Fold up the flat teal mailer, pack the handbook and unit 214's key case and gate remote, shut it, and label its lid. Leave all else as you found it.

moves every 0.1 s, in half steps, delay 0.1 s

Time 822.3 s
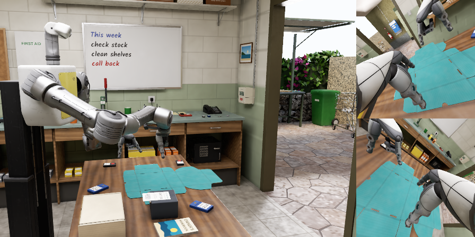C510 R479605613503600501489499599074t509490633i517612634m507547580r489544571e438551513 L435612631521598498411519459071t509510633i517392636m506453580r489457572e367611689

L478490492494494496500e478506478
hold
L498498500
hold
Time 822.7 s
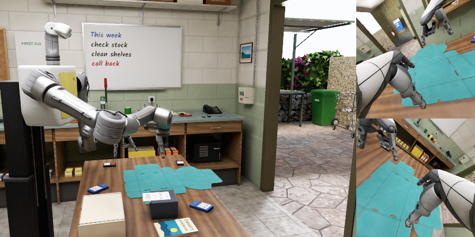C510 R479605613503600501489499599074t509490633i517612634m507547580r489544571e438551513 L431610629524597495413519455071t509510633i517392636m506453580r489457572e360613684

hold
L498498502500498500500
hold
L498498500500500500500
hold
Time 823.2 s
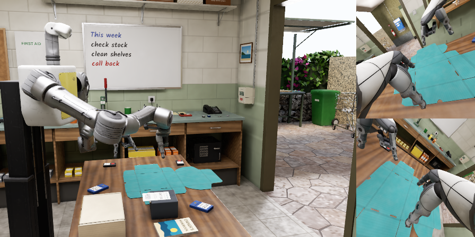C510 R479605613503600501489499599074t509490633i517612634m507547580r489544571e438551513 L431610630524597496413519454071t509510633i517392636m506453580r489457572e361613684

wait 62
R492540514t501504501i500493502 L500536484t500496501i499499500
R486584528t501507501i499489502 L502572466t501493501i499502500e484500502
R482606536t501510500 L504592458t502490501i500506500e486500498
R484604536500502498500t502510500 L504590458t502490500i500509500e490500494
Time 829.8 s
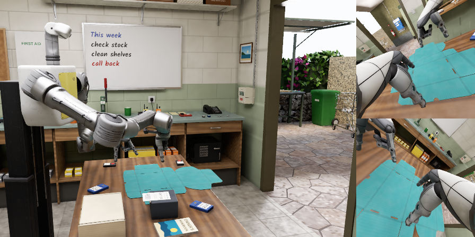C510 R478614615503600501489499599067t509494634i517606635m507547580r489544571e437556516 L432617626524597496413519454068t509506634i516392636m506453580r489457572e359613684

R484604532t500503500i500497500 L502590460t501491500i500510500e492502492
R484600528t500503500i500497500 L502586466t502491497i500510496e496502492
R488590520t500510501i501491501m500500499r500500499 L502578480t502490494i500510493e498500498
R492574510t500501500i500501500m500499500r501500500 L502564492t502490491i500509490
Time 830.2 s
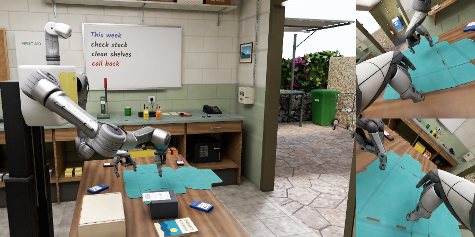C510 R475635622503600501490499599056t511501634i516599636m507547580r489544571e434568524 L433636618524597496413519454049t511494634i516406635m506453580r489457572e357614682

R498542502t500503500i500498500m500499500r501500500 L500540500t502490490i500509491
Rt500515499i501486499m500500498r500500498 Lt502491494i500504495
R498500498t500498499i500503499m500501500r499500500 L498500500t501498497i501505498
Ri500506499 Lt500500499i500504499
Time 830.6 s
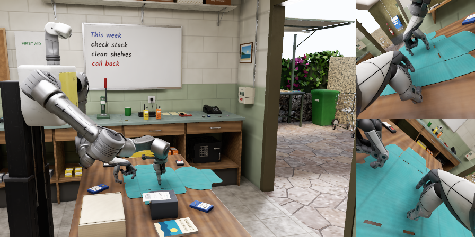C510 R475646623503600501490499599045t512509634i516593636m507547580r490544571e431572528 L434645617524597496413519454029t514481623i516418624m506453580r489457572e356613683

R498498500 Li500504500
Ri500502500m500500501 Lt500499500
R500498502 Lt501496500
R500498504 L498496500t500497500i500503499
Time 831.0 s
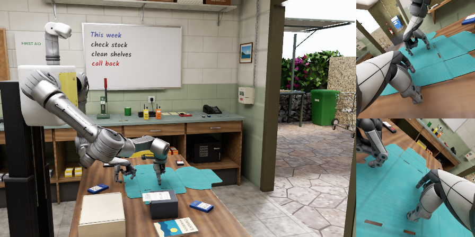C510 R474646623504600501490499599053t511504633i516599635m507547580r489544571e431572528 L434645617524597496413519454028t515481622i517421624m506453580r489457572e356613683

Lt500493499i501508498m500500497r500500497
Lt500499500i500499500m501500500r500500499
Lm500500501r500500501
Lr500500502
